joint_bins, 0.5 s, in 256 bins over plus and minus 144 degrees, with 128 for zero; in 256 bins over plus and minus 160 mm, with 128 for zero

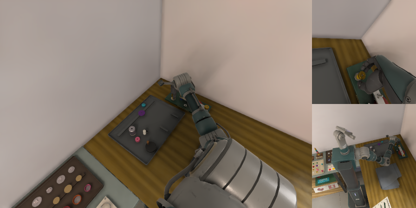R joints 7 37 25 80 17 -67 20, 473 -596 57, 0 -1 -100, 70 -72 0, 34, tips 15 23 124, 24 72 125, 6 72 125, -10 41 64, -22 40 57. Torso joints 763. Base. Head -46 48. Camera 107 -62 683, 47 -48 -75, -72 -70 0

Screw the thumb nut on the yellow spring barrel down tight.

133 138 123 109 170 126 66 89 128 129 128 128 127 128 128 127 128 128 128 129 128 127 129 129 128 128 128 128 128
